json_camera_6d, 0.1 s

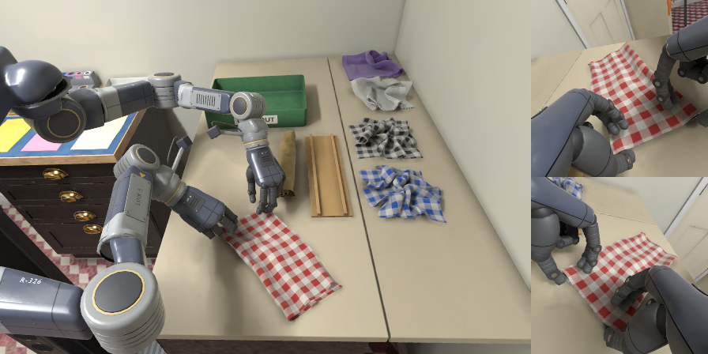R -100 108 775, 26 52 81, 84 30 -46, 30, tips 15 24 124, 23 69 126, 6 70 126, -10 41 66, -21 39 60. L -19 66 810, -13 82 55, -54 -53 66, 27, tips 15 -25 124, 23 -68 126, 6 -68 125, -10 -40 66, -21 -39 60. Base. Camera 641, -7 -72 -70
{"right": {"position": [-0.100, 0.108, 0.775], "rotation": [0.478, -0.802, 0.359, 0.840, 0.296, -0.455], "gripper": 0.030, "thumb": [0.015, 0.024, 0.124], "index": [0.023, 0.069, 0.126], "middle": [0.006, 0.070, 0.126], "ring": [-0.010, 0.041, 0.066], "little": [-0.021, 0.039, 0.060]}, "left": {"position": [-0.019, 0.066, 0.810], "rotation": [-0.833, 0.213, -0.511, -0.538, -0.528, 0.657], "gripper": 0.027, "thumb": [0.015, -0.025, 0.124], "index": [0.023, -0.068, 0.126], "middle": [0.006, -0.068, 0.125], "ring": [-0.010, -0.040, 0.066], "little": [-0.021, -0.039, 0.060]}, "base": [0.000, 0.000, 0.000]}

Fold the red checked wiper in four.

{"right": {"position": [-0.099, 0.112, 0.780], "rotation": [0.485, -0.802, 0.350, 0.836, 0.306, -0.456], "gripper": 0.030, "thumb": [0.015, 0.025, 0.124], "index": [0.023, 0.069, 0.126], "middle": [0.006, 0.070, 0.126], "ring": [-0.010, 0.041, 0.067], "little": [-0.021, 0.039, 0.060]}, "left": {"position": [-0.019, 0.071, 0.814], "rotation": [-0.833, 0.213, -0.510, -0.538, -0.527, 0.658], "gripper": 0.027, "thumb": [0.015, -0.026, 0.124], "index": [0.023, -0.068, 0.126], "middle": [0.006, -0.068, 0.125], "ring": [-0.010, -0.040, 0.066], "little": [-0.021, -0.039, 0.060]}, "base": [0.000, 0.000, 0.000]}
